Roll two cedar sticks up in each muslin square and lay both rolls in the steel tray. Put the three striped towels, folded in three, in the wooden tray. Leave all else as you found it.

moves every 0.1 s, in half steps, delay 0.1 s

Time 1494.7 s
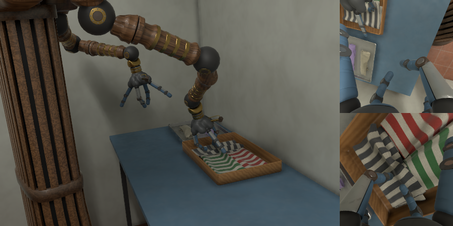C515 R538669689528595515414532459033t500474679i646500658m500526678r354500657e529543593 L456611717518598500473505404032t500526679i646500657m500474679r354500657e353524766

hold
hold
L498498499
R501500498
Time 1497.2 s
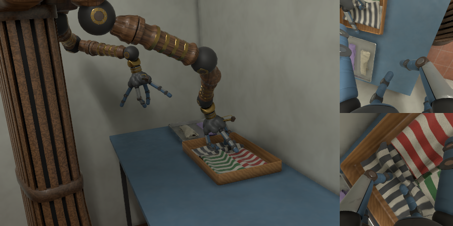C515 R555671694528595515414531459033t500474679i646500658m500526678r354500657e526543598 L456611717518598500473505404032t500526679i646500657m500474679r354500657e353524766

R516498501
R509498501
R503498499
hold
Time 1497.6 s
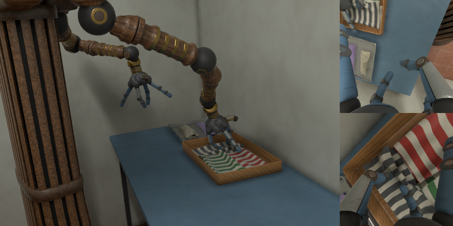C515 R557671695528595515414532459033t500474679i646500658m500526678r354500657e526544599 L456611717518598500473505404032t500526679i646500657m500474679r354500657e353524766

hold
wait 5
R498488499
R499478502
R499468504
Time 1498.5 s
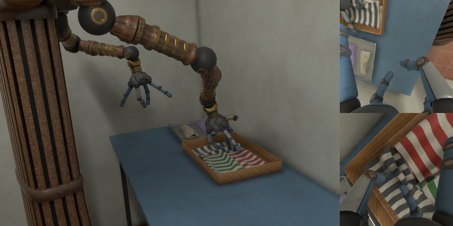C515 R557669695528595515414532459033t500474679i646500658m500526678r354500657e527542599 L456611717518598500473505404032t500526679i646500657m500474679r354500657e353524766

R497464505500502500500e507478507
R499472502501512503500
R501484498501522506500
R501494498503528507500
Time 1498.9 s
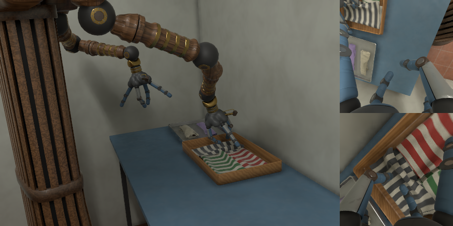C515 R557663696527595513409530470033t500474679i646500658m500526678r354500657e528539599 L456611717518598500473505404032t500526679i646500657m500474679r354500657e353524766

R501496498503530507500
R501498496503532507500
R501496496503532507500
R501496496503530507500
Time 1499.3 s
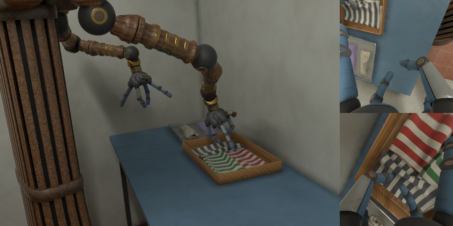C515 R558663696524597508403525494033t500474679i646500658m500526678r354500657e526542600 L456611717518598500473505404032t500526679i646500657m500474679r354500657e353524766

R502496497503530507500
R501498496503532507500e489506517
R501498496504532505500
R502496497504530505500
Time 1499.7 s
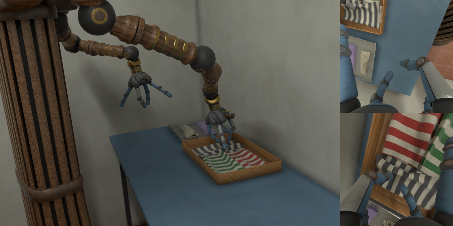C515 R558663696522597506403521516033t500474679i646500658m500526678r354500657e525543602 L456611717518598500473505404032t500526679i646500657m500474679r354500657e353524766

R501498496503530507500
R502498497503532507500
R502498497503532507500
R502496494503530507500
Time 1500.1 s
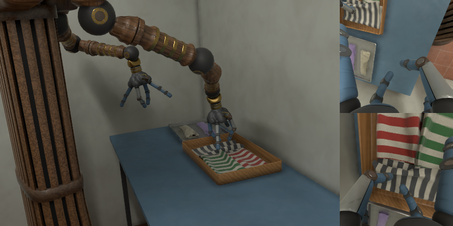C515 R559663696517598503409515540033t500474679i646500658m500526678r354500657e523545603 L456611717518598500473505404032t500526679i646500657m500474679r354500657e353524766

R502498494503530507500e489502512
R502498494504530505500
R501496496504530505500
R502496494503532507500
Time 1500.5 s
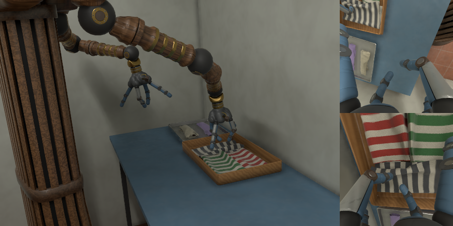C515 R559663695513599501423509563033t500474679i646500658m500526678r354500657e523545604 L456611717518598500473505404032t500526679i646500657m500474679r354500657e353524766

R503496495503532507500
R502498497503530507500
R501498496503530507500
R499498494504524505500
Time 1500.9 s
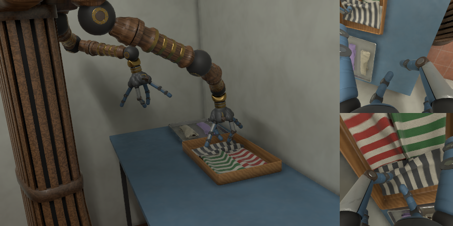C515 R559663695508600501438504578033t500474679i646500658m500526678r354500657e521547605 L456611717518598500473505404032t500526679i646500657m500474679r354500657e353524766

R501498496502516504500
R499498497502508501500
hold
hold
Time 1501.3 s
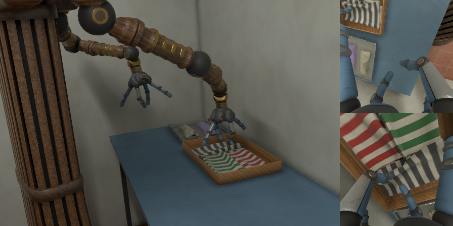C515 R560663694507600502444502583033t500474679i646500658m500526678r354500657e521547604 L456611717518598500473505404032t500526679i646500657m500474679r354500657e353524766

hold
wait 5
R499502497t500504500m500496500
R501508496500502500500t500505498i499500501m500494498r501500502
R499514494t500502500i500500499m500499500r499500500e488502521
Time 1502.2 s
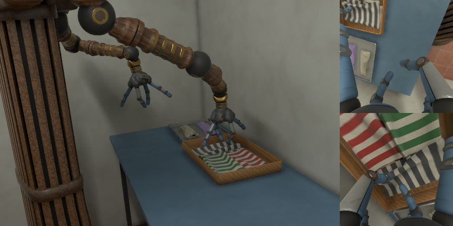C515 R560664694507600501445503583025t500478678i646500658m500522678r354500657e520548605 L456611717518598500473505404032t500526679i646500657m500474679r354500657e353524766

R502518494500502500500t500502499i499500500m500497499r501500501
R503518495t500508496i496500504m500489494r504500504
R500520493500502500500t500501500i501500499m500499500r501500500
R500520493t500503499i497500503m500495498r500500499
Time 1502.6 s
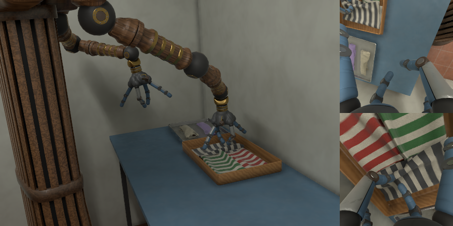C515 R560668694506600501446503584014t500482676i643500660m500516675r358500661e518549608 L456611717518598500473505404032t500526679i646500657m500474679r354500657e353524766

R500520493503502499500t500495503i503500498m500506504r496500497
R501516496503504499500t500500501i501500499m500500501r498500499
R501510496t500497502i502500498m500505503r498500499
hold
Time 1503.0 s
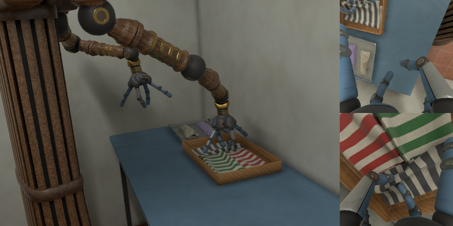C515 R561673694506600502447502585020t500480678i645500658m500519678r354500658e516551610 L456611717518598500473505404032t500526679i646500657m500474679r354500657e353524766

hold
hold
hold
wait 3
R499496494
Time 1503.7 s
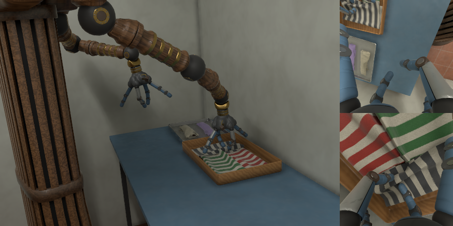C515 R561673694507600502447502585024t500478679i646500658m500522679r354500658e516552609 L456611717518598500473505404032t500526679i646500657m500474679r354500657e353524766

hold
hold
hold
Rt500508500i502500498m500495500r496500496
hold
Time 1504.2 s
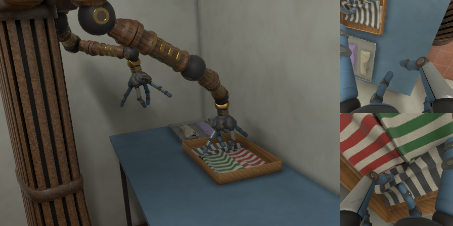C515 R561673693507600502447502585024t500479679i646500658m500522679r354500658e516552609 L456611717518598500473505404032t500526679i646500657m500474679r354500657e353524766

Rt500509499m500495500
Rt500512495i500500499m500493498r496500496
Rt500513495m500492498
Rt500509496i498500501m500492497r496500496
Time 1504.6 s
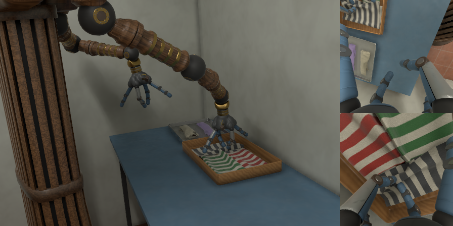C515 R561673693507600502447502585002t500493676i647500656m500515678r351500654e516552609 L456611717518598500473505404032t500526679i646500657m500474679r354500657e353524766

Ri497500502m500491496r496500496
Ri497500502m500490495
Ri497500502
hold
Ri498500501m500490495
hold
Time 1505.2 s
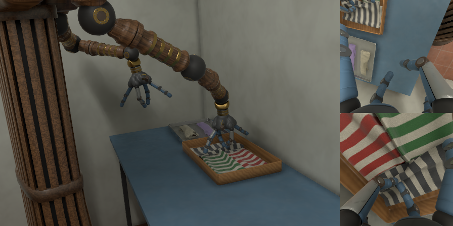C515 R561673693507600502447502585000t500494677i639500661m500513679r347500651e516552609 L456611717518598500473505404032t500526679i646500657m500474679r354500657e353524766

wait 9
R497490493
R500484490
R501482488
R501482488
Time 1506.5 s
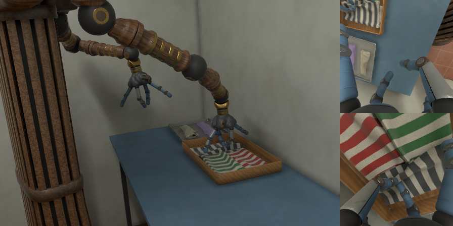C515 R561671692507600502447502585000t500494677i639500661m500513679r347500651e518551606 L456611717518598500473505404032t500526679i646500657m500474679r354500657e353524766

R501482491
R501482491
hold
hold
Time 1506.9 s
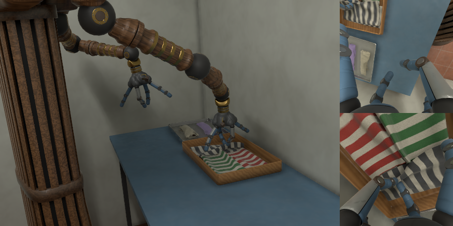C515 R562667691507600502447502585000t500494677i639500661m500513679r347500651e521549603 L456611717518598500473505404032t500526679i646500657m500474679r354500657e353524766

R498498496
hold
hold
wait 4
R498498496496500499500
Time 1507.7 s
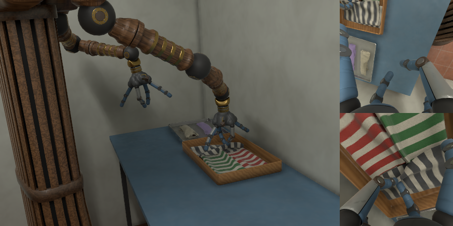C515 R561667691507600502447502585000t500494677i639500661m500513679r347500651e521550603 L456611717518598500473505404032t500526679i646500657m500474679r354500657e353524766

R498498496489502498500
R498498499485502494500
R498500499482502495500
R498500499480504494500
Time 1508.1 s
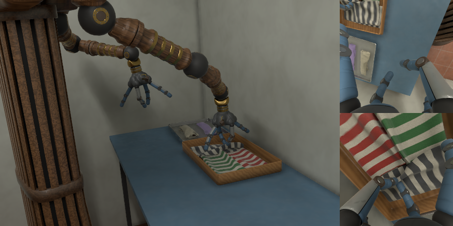C515 R562668691509599491449512585000t500494677i639500661m500513679r347500651e515549613 L456611717518598500473505404032t500526679i646500657m500474679r354500657e353524766

R498498496480504494500
R498496496482502495500
R496496495e409502590
R491494492495500497500
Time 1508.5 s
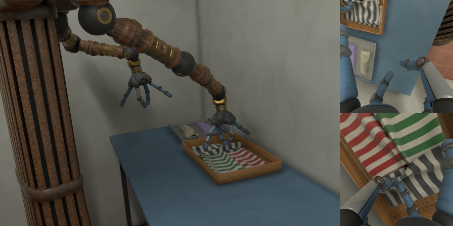C515 R562668691511597480451523584000t500494677i639500661m500513679r347500651e499549632 L456611717518598500473505404032t500526679i646500657m500474679r354500657e353524766

R497492491
hold
hold
hold
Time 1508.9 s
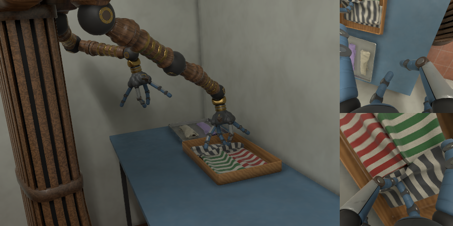C515 R562668691512597478451525584000t500494677i639500661m500513679r347500651e497549634 L456611717518598500473505404032t500526679i646500657m500474679r354500657e353524766

hold
hold
hold
hold
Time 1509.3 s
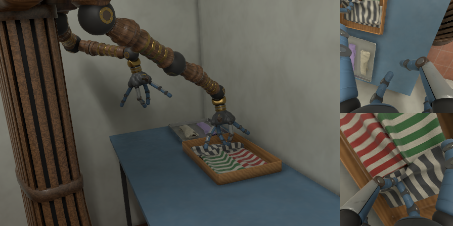C515 R562668691512597478451525584000t500494677i639500661m500513679r347500651e497549634 L456611717518598500473505404032t500526679i646500657m500474679r354500657e353524766

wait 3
Rt500493500m500505500
hold
Rt500493500
Rt500492500m500505500
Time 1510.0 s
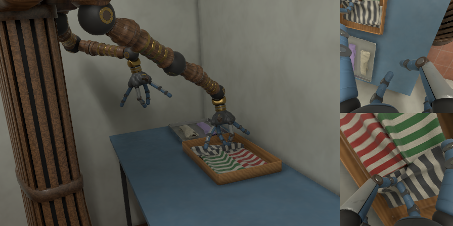C515 R562668691512597478451525584009t500488676i639500661m500517678r347500651e497549634 L456611717518598500473505404032t500526679i646500657m500474679r354500657e353524766

Rt500492500m500505500
Rt500492500
Rt500492500
Rt500491500
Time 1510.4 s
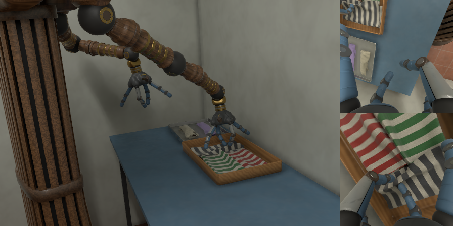C515 R562668691512597478451525584025t500477676i639500661m500522678r347500651e497549634 L456611717518598500473505404032t500526679i646500657m500474679r354500657e353524766

Rt500489501
Rt500487502
Rt500487502
hold
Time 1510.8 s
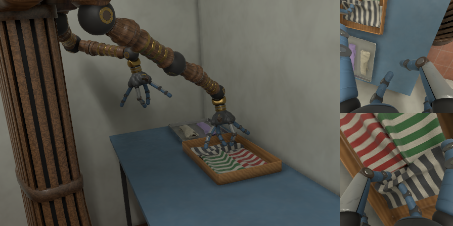C515 R562668691512597478451525584041t500461678i639500661m500522678r347500651e497549634 L456611717518598500473505404032t500526679i646500657m500474679r354500657e353524766

Rt500496501
hold
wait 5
R495486494t500505500i507500496m500504500r507500507e529494476
R494474491t500511500e559488453
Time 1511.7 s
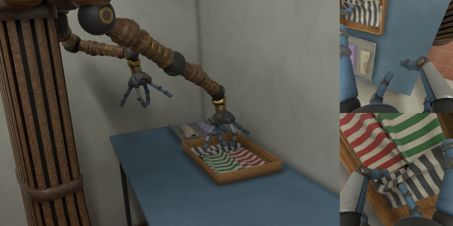C515 R562668691512597478451525584045t500458679i640500661m500522678r348500651e500548631 L456611717518598500473505404032t500526679i646500657m500474679r354500657e353524766

R496462488t500512500r505500505
R496458488502500501500t500509500m500501500
R495460487506500502500t500503498i498500502m500493497r501500500
R493462485513498502500t500502500i500500501m500500501r499500499
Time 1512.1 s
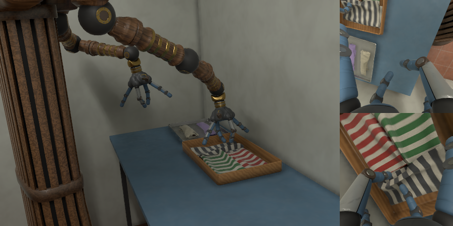C515 R562661690513597479451525584035t500471679i646500657m500526678r355500658e516544617 L456611717518598500473505404032t500526679i646500657m500474679r354500657e353524766

R494464481515498503500t500503499m500498499r499500499
R494466477517498504500t500509497i495500505m500491496r500500499
R495466475518496505500t500502501i499500500m500502501r497500497e543488423
R495466475519496504500t500501500i499500500m500499500r497500497e536488426
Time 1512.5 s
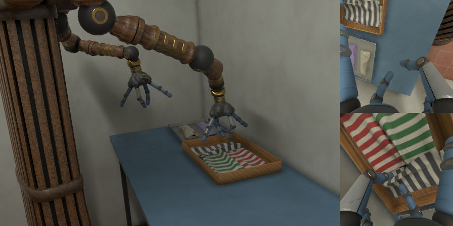C515 R560653686512599491449514585023t500477677i644500660m500519676r359500662e528541597 L456611717518598500473505404032t500526679i646500657m500474679r354500657e353524766

R495470479517498504500t500497502i503500497m500507503r497500497
R494478484512498503500r497500497
R497486491t500499501r497500497
R498494496502500501500r497500497
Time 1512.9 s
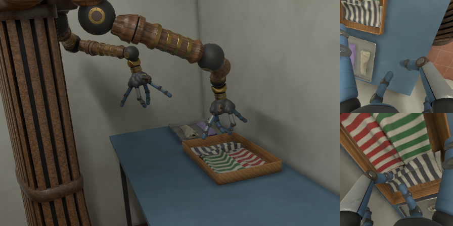C515 R559648683511599502447504585031t500474679i646500657m500525679r360500663e533540585 L456611717518598500473505404032t500526679i646500657m500474679r354500657e353524766

R498498499r497500497
Rr497500497
hold
Rr495500496
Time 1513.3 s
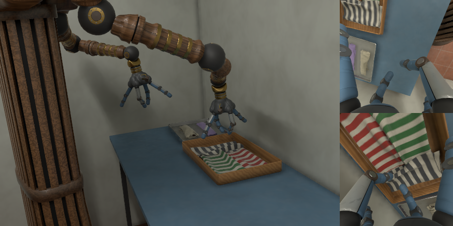C515 R559647683511599502447504585032t500474679i646500657m500526679r363500665e533540585 L456611717518598500473505404032t500526679i646500657m500474679r354500657e353524766

Rr494500495
Rr495500496
Rr495500496
Rr495500496
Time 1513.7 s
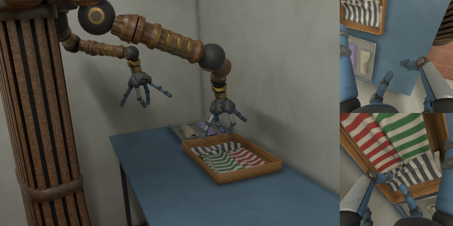C515 R559647683510599502447504585032t500474679i646500657m500526679r358500661e533540585 L456611717518598500473505404032t500526679i646500657m500474679r354500657e353524766

Rr495500496
hold
hold
Rr498500498
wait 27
R493488488t500497500m500503500 L500498493t500504500m500496500
